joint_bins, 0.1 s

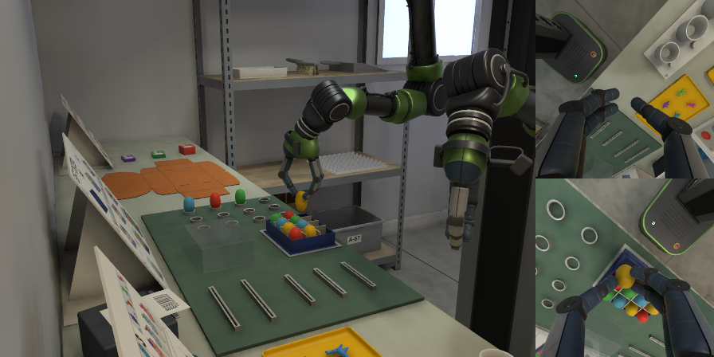R joints -12 -20 119 -34 -77 -121, 379 -220 905, 0 -1 -100, -70 72 -1, 16, tips 0 -17 145, 12 16 147, -12 15 147. L joints 6 -19 131 -21 -78 -148, 378 290 981, 0 0 -100, 77 64 0, 16, tips 0 17 146, 12 -16 146, -12 -16 146. Torso joints 736. Base. Camera 905 803 1266, -38 -88 -27, -92 40 -2

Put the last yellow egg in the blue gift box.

128 128 123 127 132 131 1 128 128 128 128 128 128 128 128 128 128 128 128 128 128 128 31 128 128 128 128 128 128 128 128 128 128 128 128 128
